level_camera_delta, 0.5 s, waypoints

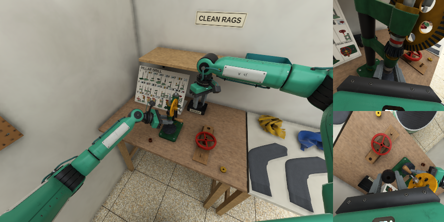R 166 417 511, 0 100 0, -87 0 -49, 37. L 20 559 533, 87 41 26, 28 0 -96, 27. Head -5 42. Camera 693, 0 67 74, 100 0 0

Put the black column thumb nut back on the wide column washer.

R421452576500500500463 L500501500500500500473
